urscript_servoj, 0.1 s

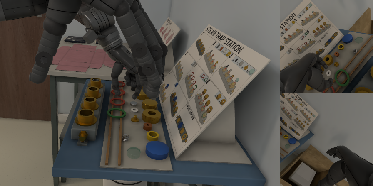R joints 105 61 -55 99 -101 104 -146, 472 -340 283, 0 0 -100, 100 0 0, 96, tips 15 -12 123, 21 106 124, 4 106 125, -13 107 122, -28 104 102. L joints 107 34 -99 98 72 -62 52, 555 77 73, -1 0 -100, -94 34 1, 20, tips 15 -22 124, 15 -72 125, 7 -43 74, -10 -40 66, -21 -39 59. Torso joints 249. Base. Camera 478 -603 386, 15 90 -41, 99 -12 11
servoj([1.8410, 1.0578, -0.9574, 1.7345, -1.7565, 1.8110, -2.5554]) # right
rq_move(0) # right
set_thumb([0.015, -0.012, 0.123]) # right
set_index([0.021, 0.106, 0.124]) # right
set_middle([0.004, 0.106, 0.125]) # right
set_ring([-0.013, 0.107, 0.122]) # right
set_little([-0.028, 0.104, 0.102]) # right
servoj([1.8627, 0.5883, -1.7213, 1.7166, 1.2562, -1.0779, 0.9042]) # left
rq_move(201) # left
set_thumb([0.015, -0.022, 0.124]) # left
set_index([0.015, -0.072, 0.125]) # left
set_middle([0.007, -0.043, 0.074]) # left
set_ring([-0.010, -0.040, 0.066]) # left
set_little([-0.021, -0.039, 0.059]) # left
set_torso([0.249])
set_base([0.000, 0.000, 0.0000])

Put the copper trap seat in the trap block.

servoj([1.8160, 0.4620, -1.6993, 1.5470, 1.2826, -1.0229, 0.7857]) # left
set_base([0.000, 0.000, 0.0002])
